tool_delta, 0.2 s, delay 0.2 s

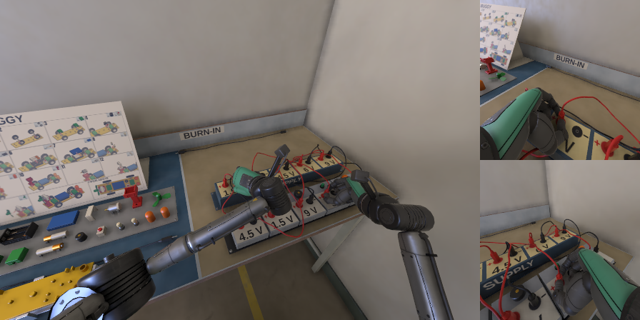R 270 433 349, -49 78 39, 57 -5 82, 1, tips 17 35 106, 19 57 108, 7 45 62, -10 43 56, -22 42 50. L 41 418 412, 28 71 65, 90 3 -43, 1, tips 19 -35 107, 19 -57 109, 6 -45 63, -10 -43 56, -22 -42 51. Base. Head 0 31. Camera 473, 0 64 77, 100 0 0

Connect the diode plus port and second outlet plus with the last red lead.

R494499509500500500499t504527481i506475479m500501499r500500500l501500500 L494501508500499500499t503473480i506526478m500500500r500500499l500500500 B500500500
